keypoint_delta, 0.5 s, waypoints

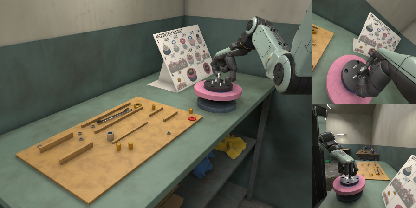R 279 373 1094, -4 100 4, -46 -6 88, 26, tips 22 25 129, 22 88 131, 8 52 89, -13 48 80. Base. Camera 493, 0 41 91, 100 0 0

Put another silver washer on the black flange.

R501499501496499488517502505t499499500i500500500m500500500r500500500 B500500500
